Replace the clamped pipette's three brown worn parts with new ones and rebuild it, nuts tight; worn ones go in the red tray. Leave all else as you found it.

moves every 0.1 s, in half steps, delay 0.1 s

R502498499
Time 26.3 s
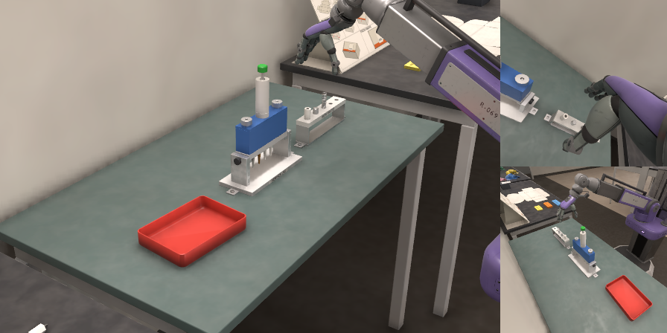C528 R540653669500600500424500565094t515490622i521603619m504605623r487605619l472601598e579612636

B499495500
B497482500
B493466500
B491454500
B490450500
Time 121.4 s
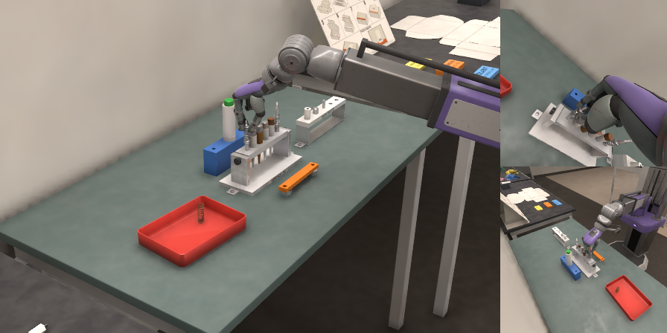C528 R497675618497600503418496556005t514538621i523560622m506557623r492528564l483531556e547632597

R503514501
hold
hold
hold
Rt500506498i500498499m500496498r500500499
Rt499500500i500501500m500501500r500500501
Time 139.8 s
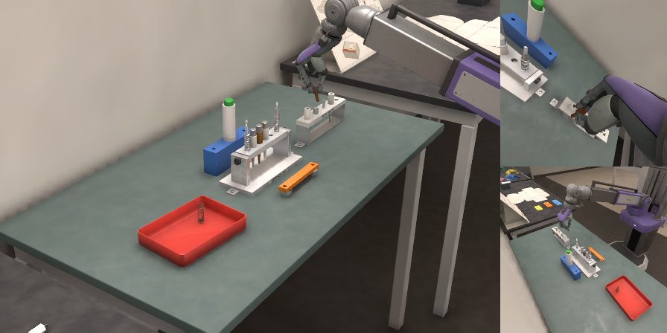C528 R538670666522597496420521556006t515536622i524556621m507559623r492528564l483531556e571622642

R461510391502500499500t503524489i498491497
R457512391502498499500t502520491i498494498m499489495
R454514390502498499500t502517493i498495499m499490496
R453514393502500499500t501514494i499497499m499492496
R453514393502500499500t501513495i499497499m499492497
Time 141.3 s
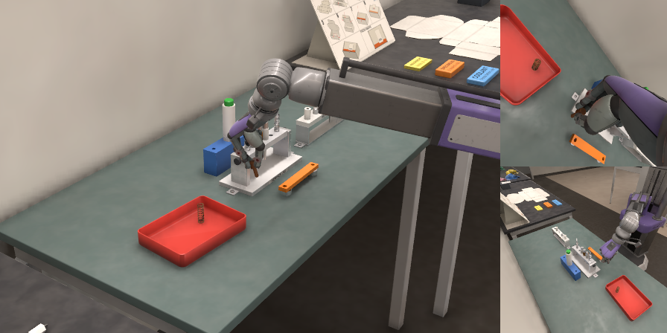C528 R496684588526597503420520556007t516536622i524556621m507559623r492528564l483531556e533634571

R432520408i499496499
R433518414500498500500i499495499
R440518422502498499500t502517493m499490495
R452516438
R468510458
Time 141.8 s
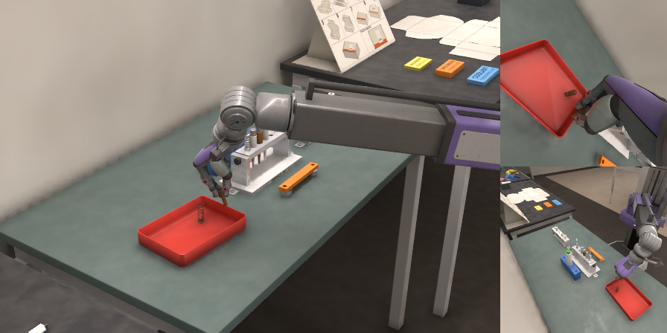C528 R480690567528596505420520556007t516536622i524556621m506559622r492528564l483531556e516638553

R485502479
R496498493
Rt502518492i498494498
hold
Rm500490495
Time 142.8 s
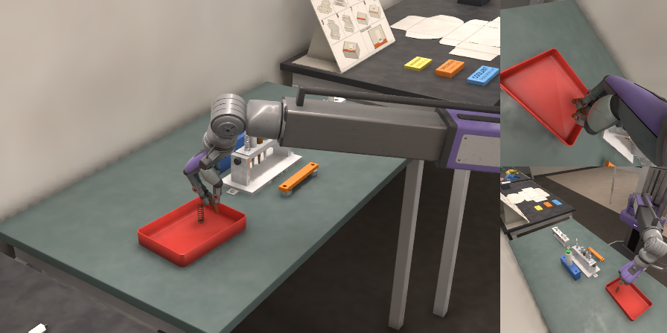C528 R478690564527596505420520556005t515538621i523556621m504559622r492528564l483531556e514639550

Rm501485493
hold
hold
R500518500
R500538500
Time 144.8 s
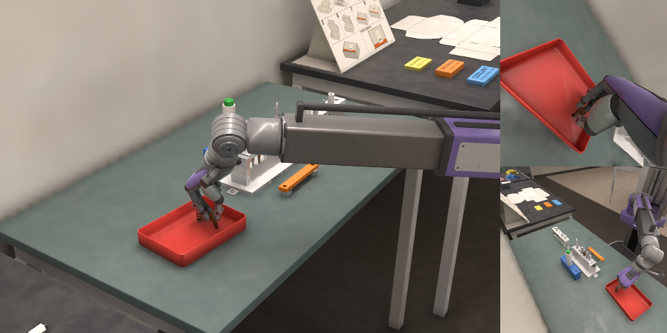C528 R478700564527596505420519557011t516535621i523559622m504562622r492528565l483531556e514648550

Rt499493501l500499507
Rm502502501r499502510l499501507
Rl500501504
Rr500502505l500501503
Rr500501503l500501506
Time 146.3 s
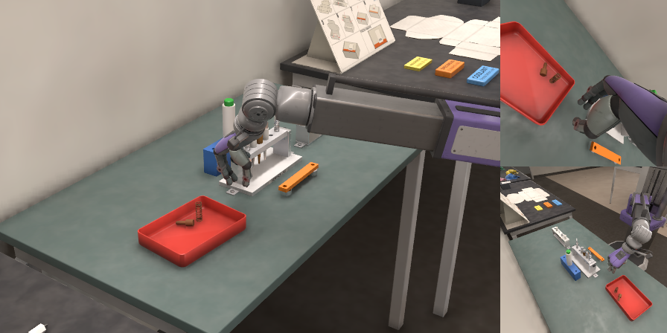C528 R494687582522597503425515565026t515527622i523568623m506567623r491531578l482532570e529638563

R569478589504518507500
R568478592504518507500
R565480592502518508500
R565480594502516508500
R560482595501516506500
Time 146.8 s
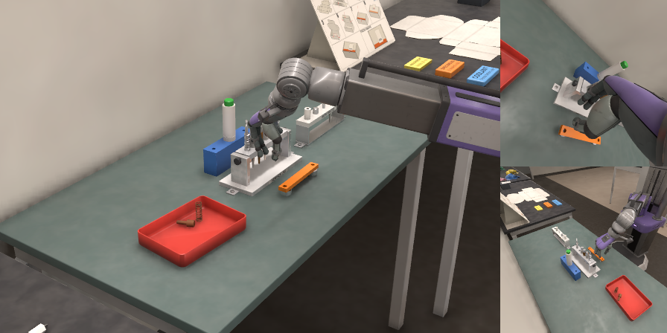C528 R512682607515599502436508577026t515527622i523568623m506567623r491531578l482532570e549634583

R557484597503518505500
R556484599504518507500
R554486600502516508500
R552488600502516508500
R548490602504516507500
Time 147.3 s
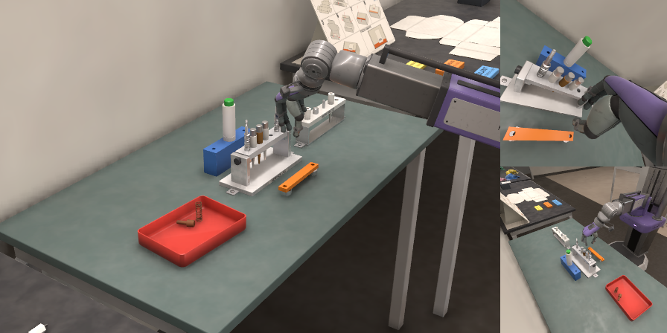C528 R524679630509600501447504584026t515527622i523568623m506567623r491531578l482532570e560633598

R546490603504516507500
R545492604503512505500
R541494606502508503500
R538498605501506502500
R535500607
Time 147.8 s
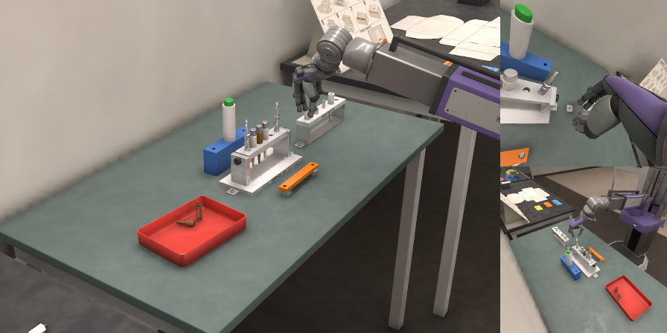C528 R535677659505600502456501590026t515527622i523568623m506567623r491531578l482532570e570632622

R535506607
R532514606
R527526593
R521540571
R514548543
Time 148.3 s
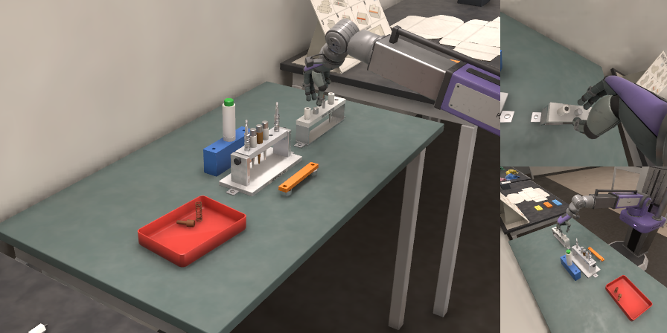C528 R542683683505600502457501590026t515527622i523568623m506567623r491531578l482532570e575637643

R508548521
R503534505
hold
hold
R502498499
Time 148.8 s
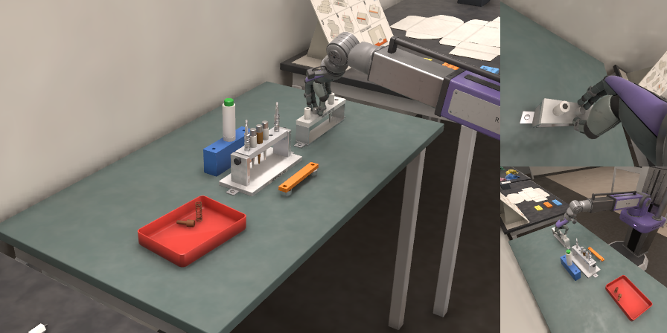C528 R543690686505600502457500590025t515528622i523568623m506567623r491531578l482532570e575643645

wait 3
R502498499t501500500
hold
R502500499
hold
hold
Rt500503500i500498500m500496500
Rt500505500i500497500m500494500
Ri500497500m500494500
Rt500505500i500497500m500494500
Rt500504500i500497500m500495500
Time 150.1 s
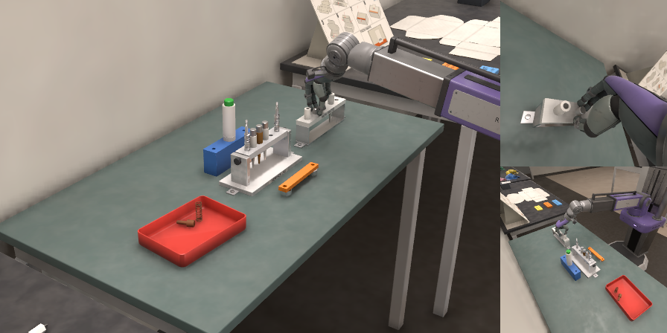C528 R543690686505600502457500590017t515531622i523565623m506562623r491531578l482532570e575643645

Rt500504500i500496500
Rt500504500i500496500m500499500
Rt500505500i500496499
R502500499t500501499i500501500m500498499
Rt501508497i500498500m500494498r500499498l500500499
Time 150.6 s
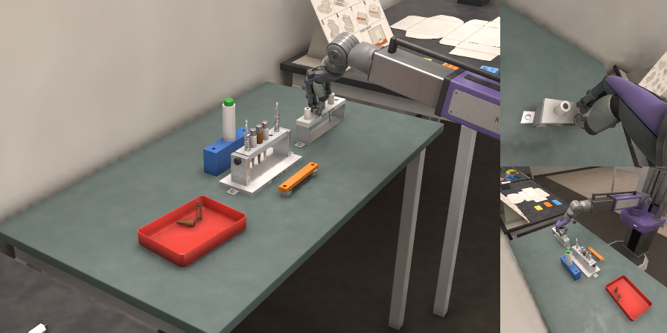C528 R543690686505600502457500590011t515534623i524560622m506559624r491531578l482532570e575643645

Rt502514494i499494499m500490496r500499496l501499497
Rt502515494i499492498l501499496
R502490499t501511496i499494499m499492497r500499496l502499496
R502472499r500499496l502500496
R504450502r500499496l501500496
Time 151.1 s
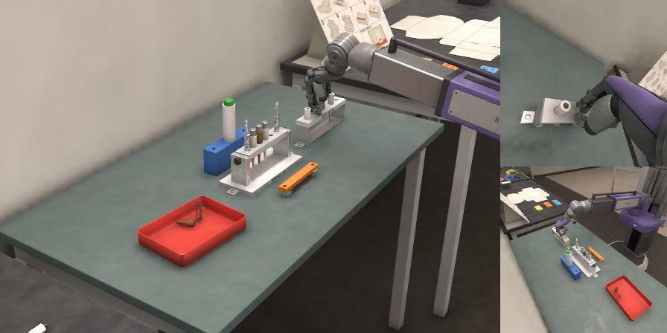C528 R543689686505600502457500590008t516536621i524560622m506557623r492530574l483531565e575641645

R507436508t501512496m500494497r500499496l501499496
R518432522r500499496l500499496
R533436544t501514495i499494499m500494497r500499496
R543448561t501516494i499493498m500492496r500499496l500500498
R546464566t501517493r500499496l500501498
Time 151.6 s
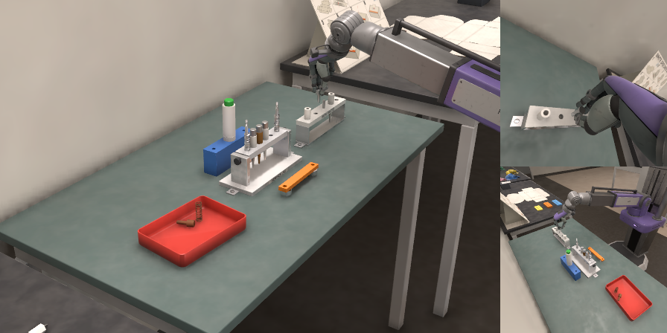C528 R547674692505600502457500590007t516536622i524560622m506556623r492529569l483530559e579629652

R541478557t501516493i498492498r500500496
R534488545
R521494527r500500497
hold
hold
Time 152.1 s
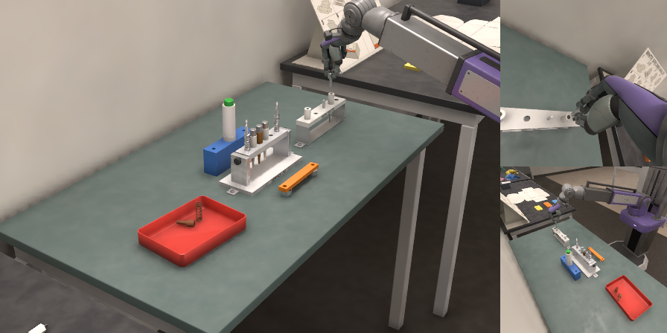C528 R555670703505600502457500590007t516537621i523560622m506556623r492528565l483531557e585626661

hold
hold
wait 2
R505508501499500503500
R506520503501500506500
R508524502500500507500
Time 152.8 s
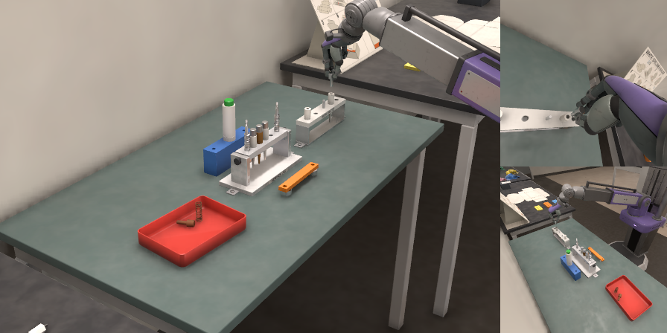C528 R555673704503600502457499590007t516536621i523560622m506556623r492528565l483531557e586628661

R505522501500500507500t500515494r500501498
R504520500
R502518499
R502514499
R502512499
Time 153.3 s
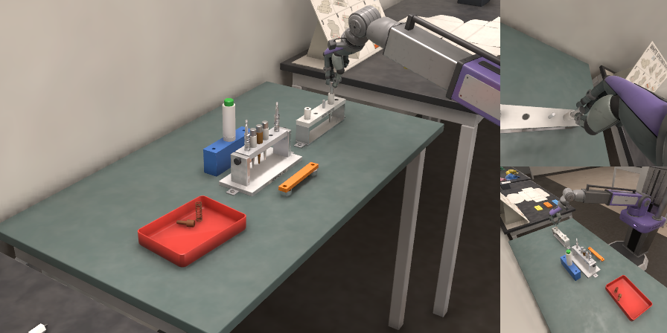C528 R556678704500600502457498590007t516536621i523560622m506556623r492529564l483531557e588633661

hold
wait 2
R500502500t500508497i499496499m500496498r500500499
R500498500t500501500i500501500m500501500r500500501l501500500
R499496498t500499500r499500500l500500499
R498494497m500501500r500500499l499500500
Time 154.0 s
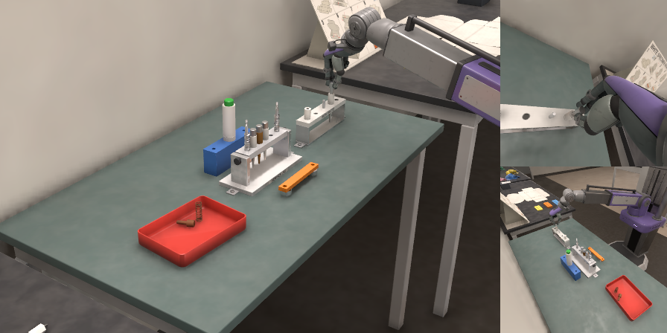C528 R556678704500600502457498590009t516535622i523561623m507557623r492529565l483531557e588633661

R498494497t500499500i499500500m500501500r500500499l500500501
Ri500501500m500501500l500500501
Rt500496500i500504501m500505500r500500501
Rt500495500i500505501m500507500r500501507l500500505
Rt500496500i500503500r499501506l501499507
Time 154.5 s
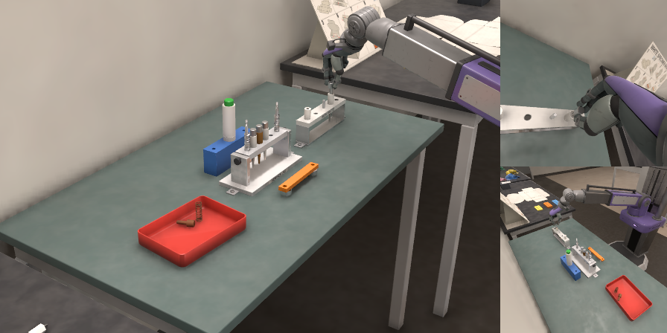C528 R555678703500600502457498590016t516532622i523564623m506561623r492529565l483531557e587633660

Rt499505500i500495499m500495500r499502512l500502513
Ri500493499m500495500r499502508
Ri500495499m500494500
Rt500504500i500499500
Rt501504499m500498499r500500499l500500501
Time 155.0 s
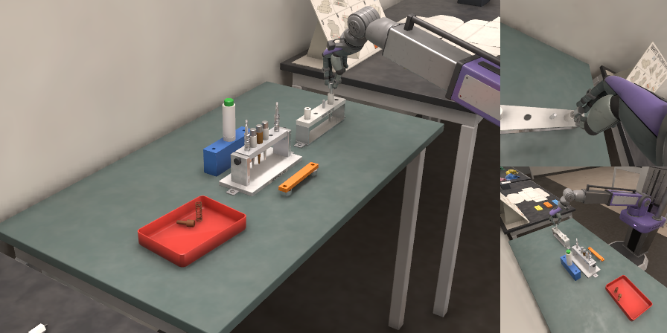C528 R555678703500600502457498590011t515534622i524561623m507558623r491531578l482532570e587633660

Rt501508497i499498499m499496498r500499496l501499497
Ri499497499l501499496
Rt501508497i499494499m500495499r500499496l502499496
Rt500504499i500494499m500497500r500499496l501499496
Rm500498500r500499496l501499496
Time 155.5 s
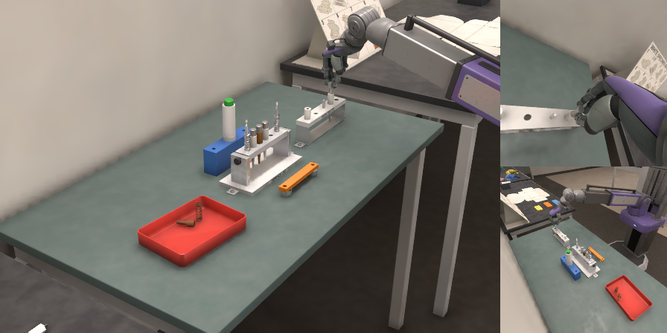C528 R555678703500600502457498590008t515537621i523562623m506556622r491531575l483531566e587633660

Rr500499496
Ri499497499m500499499
Rt500502499i500499500m500500499r500500501l500500501
Rt501500500i500501500m500501500
Ri500501500
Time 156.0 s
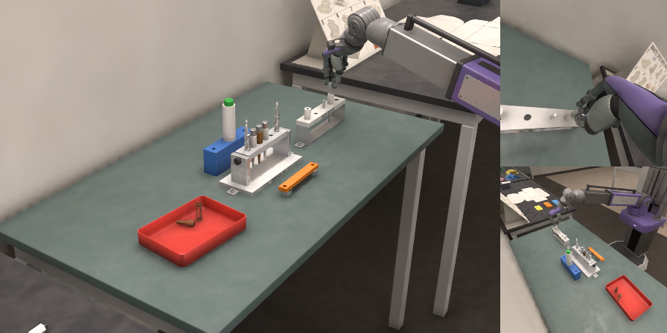C528 R555678703500600502457498590009t515535622i524562623m506556622r492530573l483530563e587633660

Rt500499500i500501500m500501500
Rt500499500i500501500m500502500
Rt500497500i500503500m500503500
Rt500495500i500505500m500507500r500501502l500501502
Rt500496500i500503500m500507500r500501503
Ri500501500r500501503l500500504
